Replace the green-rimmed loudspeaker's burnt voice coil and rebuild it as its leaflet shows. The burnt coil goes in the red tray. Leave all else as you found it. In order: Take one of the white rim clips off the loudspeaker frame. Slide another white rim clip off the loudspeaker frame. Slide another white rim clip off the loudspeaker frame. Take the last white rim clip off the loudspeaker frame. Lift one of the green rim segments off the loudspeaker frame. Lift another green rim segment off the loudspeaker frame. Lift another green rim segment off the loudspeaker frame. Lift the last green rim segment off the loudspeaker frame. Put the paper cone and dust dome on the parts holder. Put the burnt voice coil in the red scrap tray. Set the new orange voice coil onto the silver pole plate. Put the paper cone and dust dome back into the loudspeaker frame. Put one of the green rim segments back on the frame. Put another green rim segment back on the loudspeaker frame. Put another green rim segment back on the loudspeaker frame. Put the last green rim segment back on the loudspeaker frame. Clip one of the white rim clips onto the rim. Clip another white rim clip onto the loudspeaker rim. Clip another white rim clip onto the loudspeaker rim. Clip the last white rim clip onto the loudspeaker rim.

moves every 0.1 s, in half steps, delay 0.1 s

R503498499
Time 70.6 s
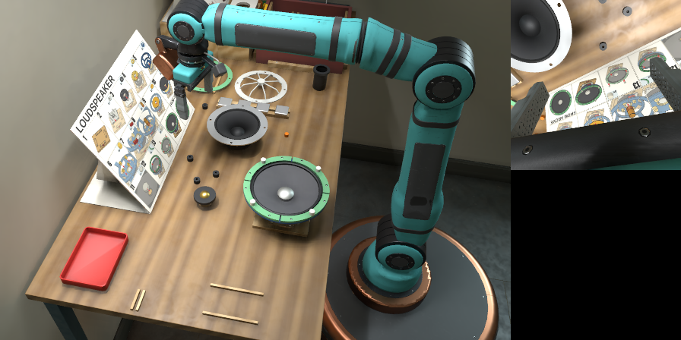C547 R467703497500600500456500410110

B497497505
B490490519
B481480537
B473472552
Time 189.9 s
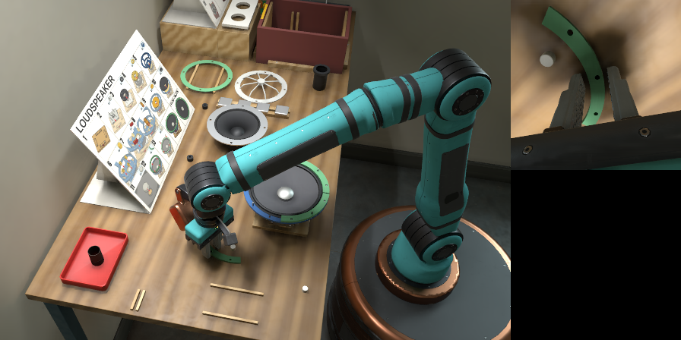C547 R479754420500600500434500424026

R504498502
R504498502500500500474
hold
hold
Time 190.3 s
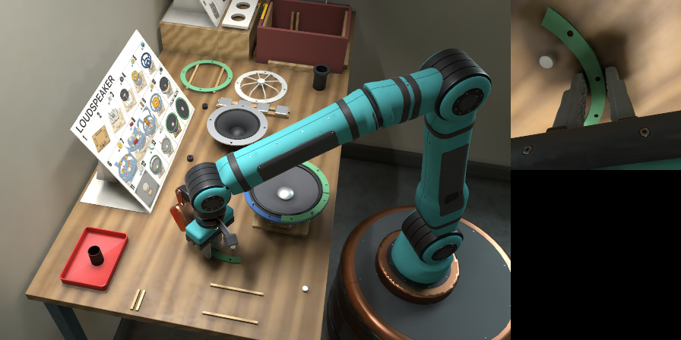C547 R479754420500600500434500424015

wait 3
R502494501
R502486501
R505466503
R513440509500504500500
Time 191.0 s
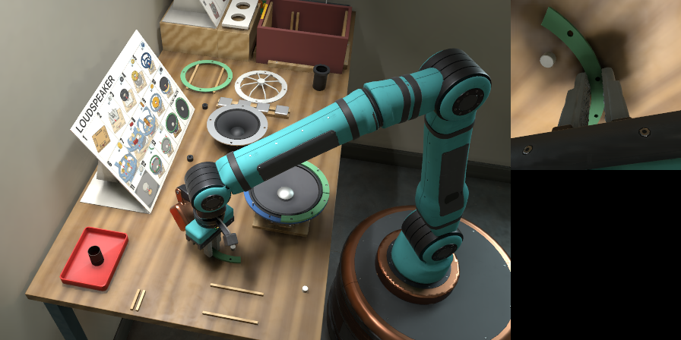C547 R479752420500600500434500424015

R528418520499508502500
R543402533500512500500
R558400544500516500500
R568402551500520500500
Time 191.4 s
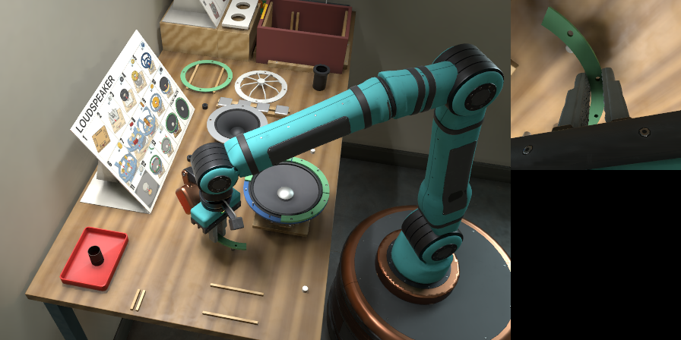C547 R485738425500600500430500428015

R576414556500522500500
R586432564501526498500
R582456562501524498500
R568484551501520498500
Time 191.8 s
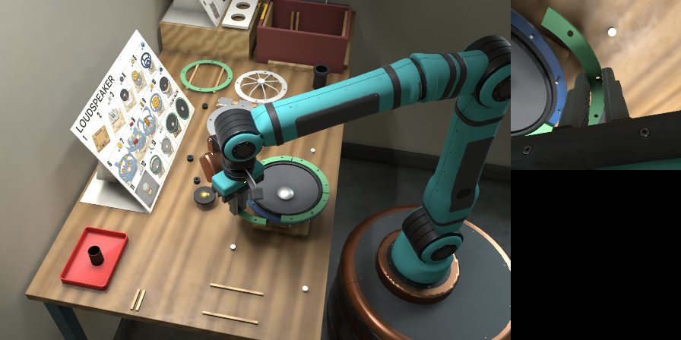C547 R498726435500600499421499439015

R546500532500512500500
R524506518
hold
R504498502502502501500
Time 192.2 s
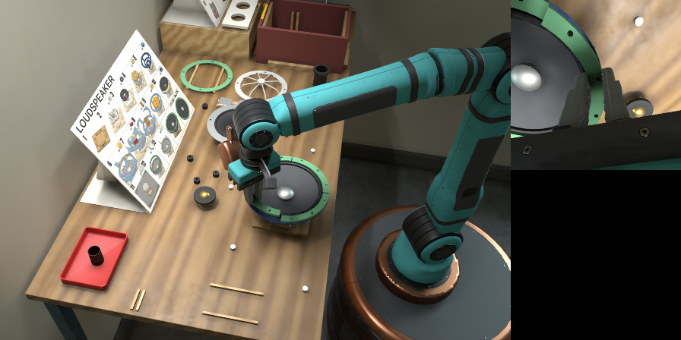C547 R504726439500600499418500443015

R502498501
hold
R502498501500500500500
hold
R502504501
R502510501
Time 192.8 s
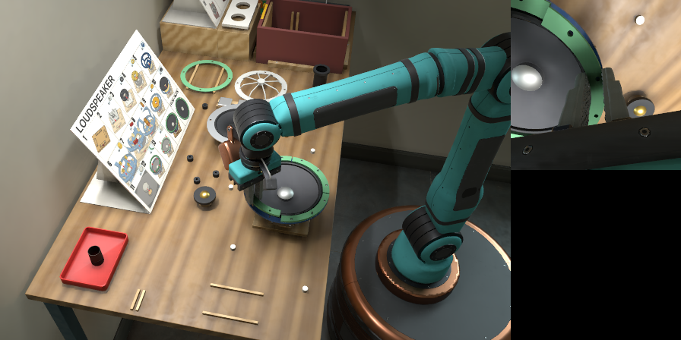C547 R504726439500600500417500444015

R502516501
R502518501
R502516501
R504514502
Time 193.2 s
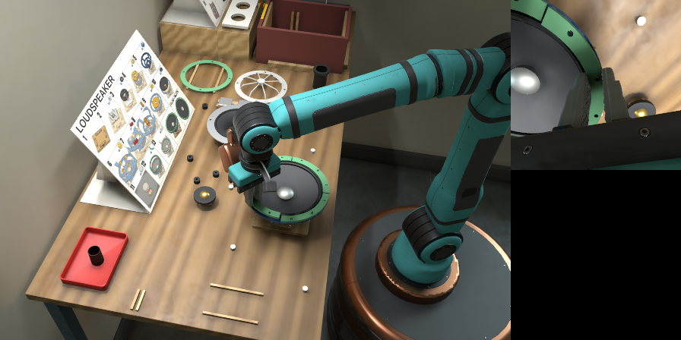C547 R504729439500600500417500444015

hold
hold
hold
R502498501500500500511
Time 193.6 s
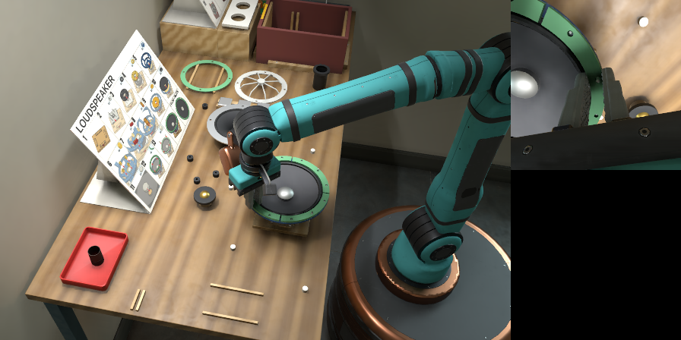C547 R504731439500600500417500444015

hold
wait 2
R502496501
R502486501
R501474503500498500500
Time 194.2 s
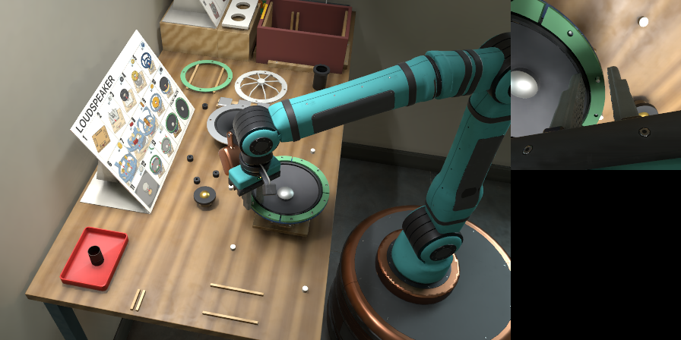C547 R504731439500600500417500444026

R496464516500488500500
R490460531500478500500
R480470548500466500500
R475482562500458500503
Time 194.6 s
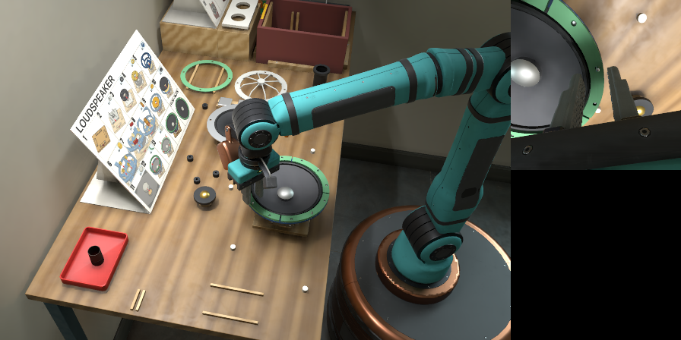C547 R502725442500600500422500438026

R471494569500454500500
R470500570500452500500
R470506570500452500500
R470518570500452500500
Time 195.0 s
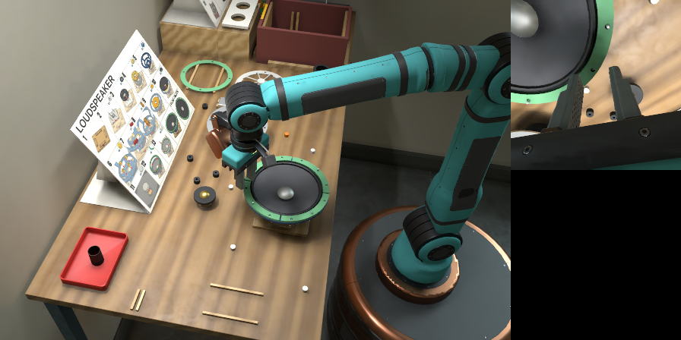C547 R497724453500600500441500419029

R472534571500452500500
R473550570501452503500
R473578565501456503500
R475598557502460501500
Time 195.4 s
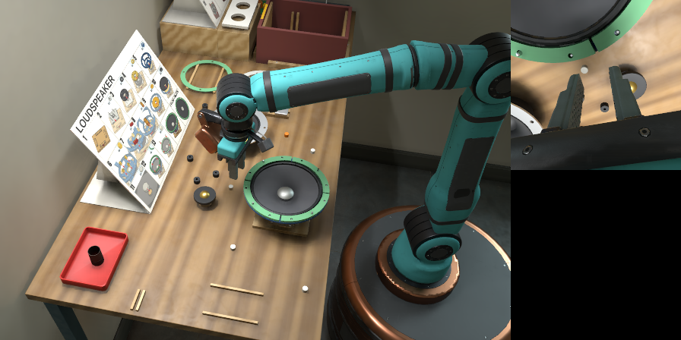C547 R492731465500600499466500406029

R482600540500472500500
R491584525500484500500
R498552512
R502524505
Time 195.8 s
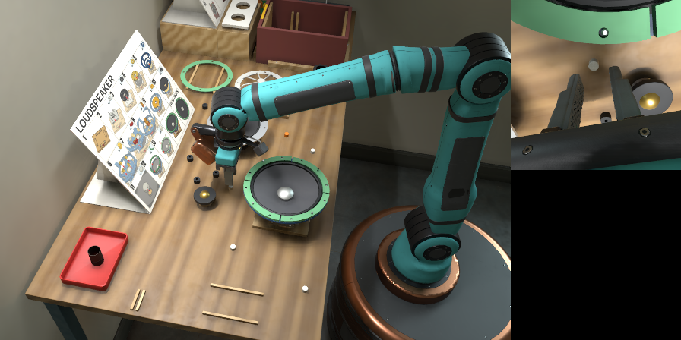C547 R489747471501600499481500402029

hold
hold
hold
R503516499
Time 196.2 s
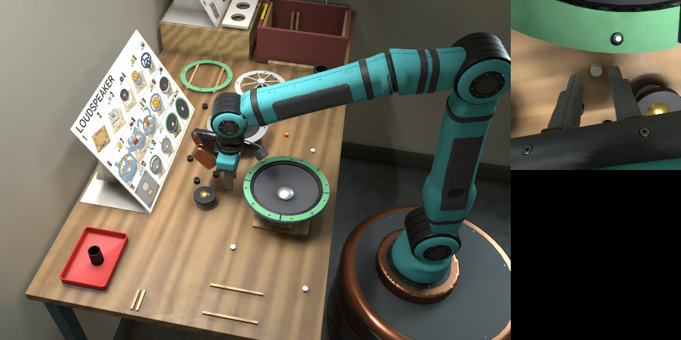C547 R489749472500600500481500402029

R503532499
R501534498
R500522500
R502510501
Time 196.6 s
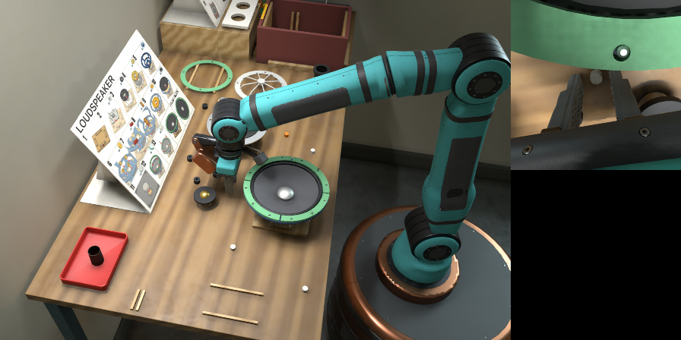C547 R489754471500600500481500402029

hold
hold
R503498499500500500471
hold
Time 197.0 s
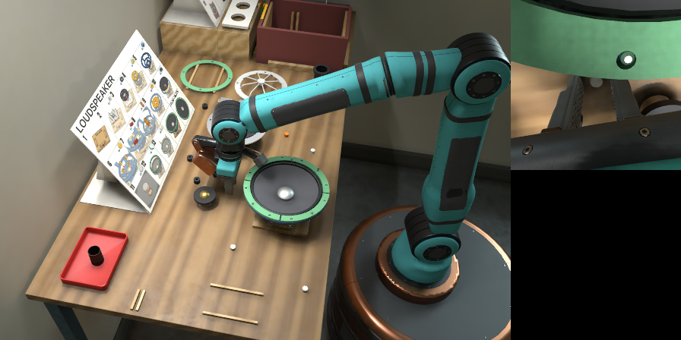C547 R489754471500600500481500402025

hold
hold
R500496500
R500490500
R502478501
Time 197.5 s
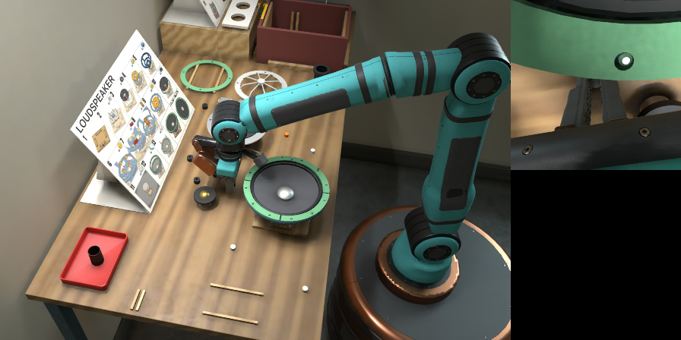C547 R489754471500600500481500402012

R506454501
R512430502
R521404503
R530390503
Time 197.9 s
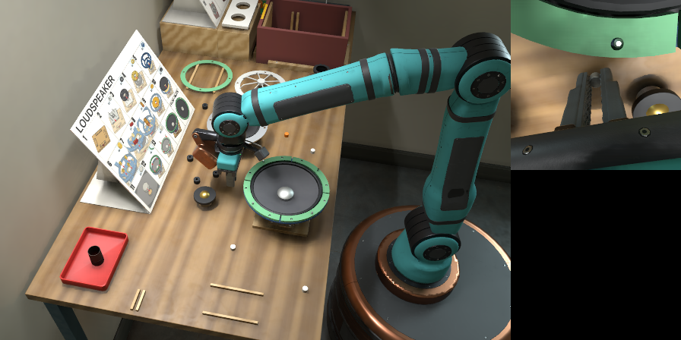C547 R490745472500600500481500402012

R542384503
R553390504
R574412507
R589442508
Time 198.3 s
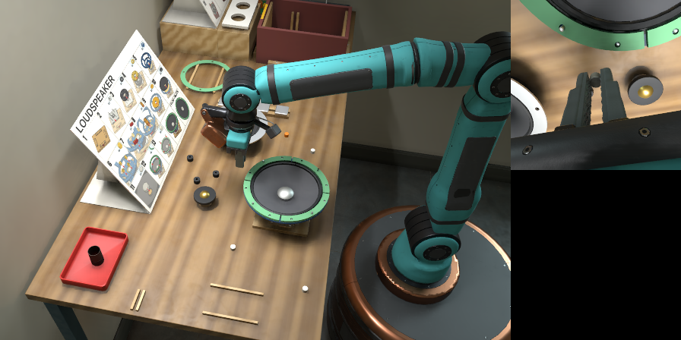C547 R498727472500600500481500402012

R582482509
R561510506
R532520504
R513512501
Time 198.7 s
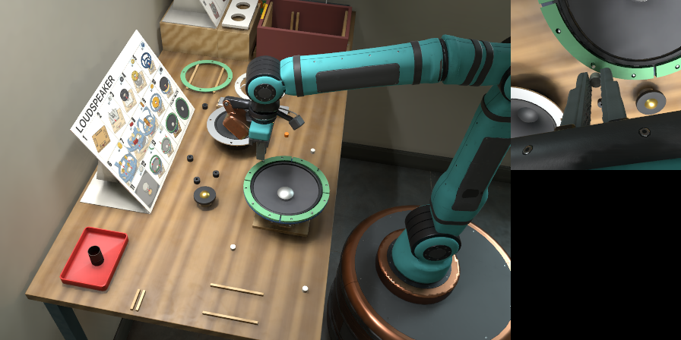C547 R509726473500600500481500402012

hold
hold
R503506499
R503514499
R503518499
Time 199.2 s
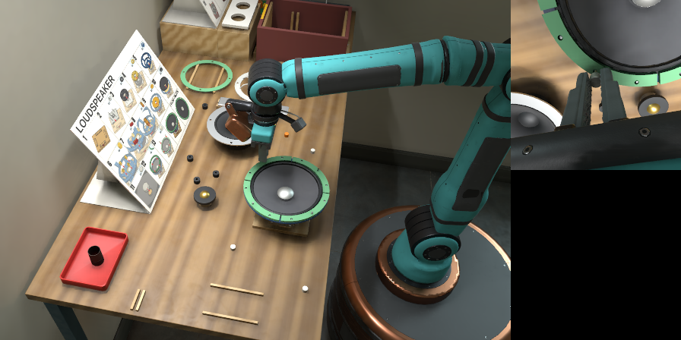C547 R510727473500600500481500402012

R500516500
R502514501
R502514501
R503512499
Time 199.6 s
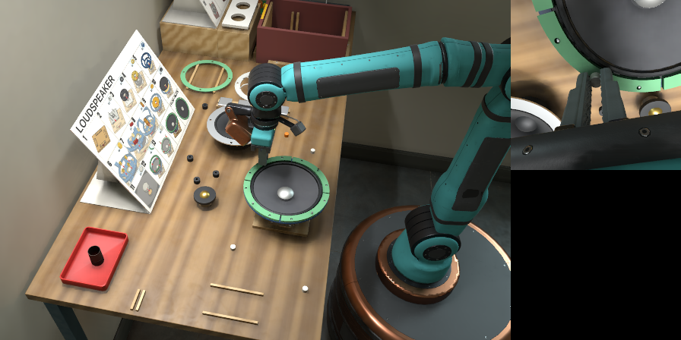C547 R510730473500600500481500402012

R503514499
hold
R503510499
R503502499
R503496499
R503494499
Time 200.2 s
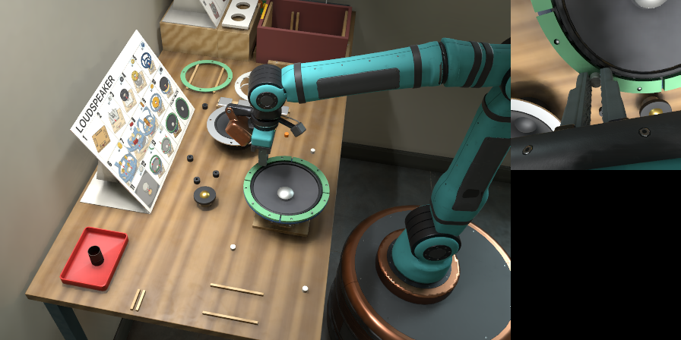C547 R510730473500600500481500402012

hold
hold
R502494501501500503516
hold
hold
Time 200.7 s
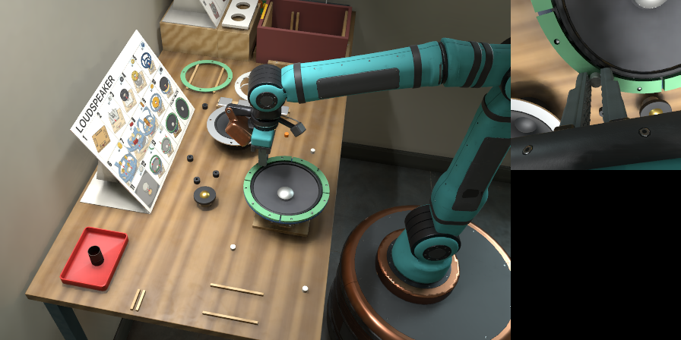C547 R510730473500600500481500402028

hold
R503496499
R503486499
R505476503
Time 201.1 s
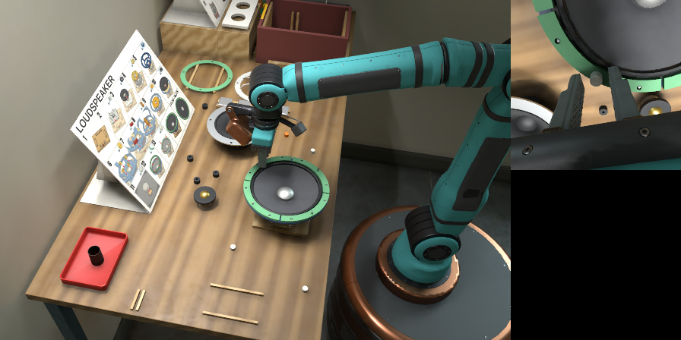C547 R510729473499600500481500402028

R523472520
R546476541
R571490562
R587504578
